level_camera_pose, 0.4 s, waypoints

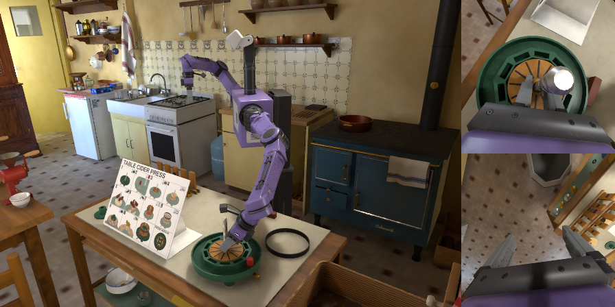R -251 372 1927, 0 100 0, 11 0 -99, 94. L -44 702 966, -53 82 21, 36 -1 93, 25. Base. Camera 794, -1 35 94, 100 4 0
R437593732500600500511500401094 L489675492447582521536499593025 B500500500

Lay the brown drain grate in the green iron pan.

L489678491447582521536499593015
